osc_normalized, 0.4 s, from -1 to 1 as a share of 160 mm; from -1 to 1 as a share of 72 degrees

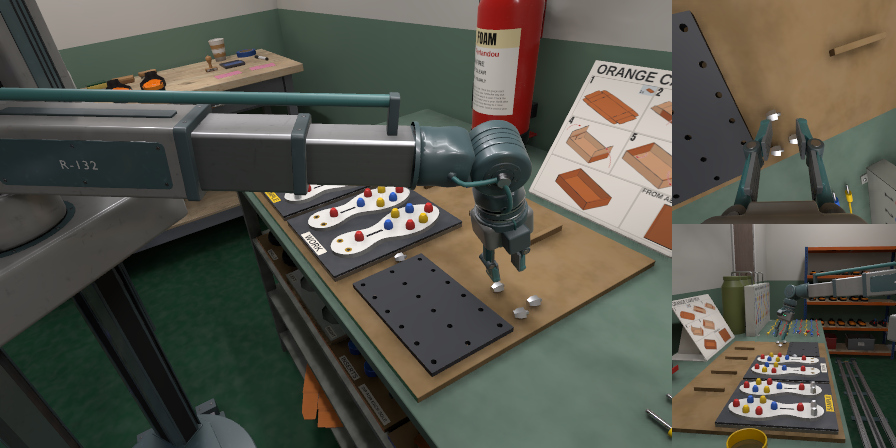R 676 362 72, 8 30 -95, 75 62 25, 31. Base. Camera 740 -208 525, -46 70 -54, 87 47 -12

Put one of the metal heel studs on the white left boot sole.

[-0.012, 0.003, 0.170, 0.242, 0.007, -0.207, 0.36, 0.000, 0.000, 0.000]
